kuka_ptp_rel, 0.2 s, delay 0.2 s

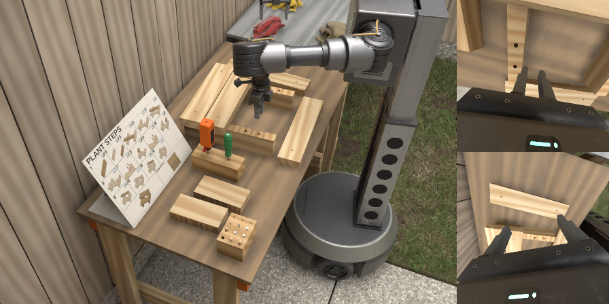R joints 120 42 -119 128 -71 13 69, 427 -288 315, 0 0 -100, -98 -22 0, 95. L joints 93 22 -116 119 -66 -10 -9, 418 164 153, 0 -1 -100, -22 -97 0, 22. Torso joints 805. Base. Camera 261 1587 1338, 14 -70 -70, -98 -19 0

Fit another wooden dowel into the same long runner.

R: PTP_REL {A1 0.03, A2 -0.01, A3 0.01, A4 0.06, A5 0.00, A6 0.01, A7 0.07}
L: PTP_REL {A1 0.63, A2 9.39, A3 -1.21, A4 -0.46, A5 0.48, A6 0.15, A7 -9.93}
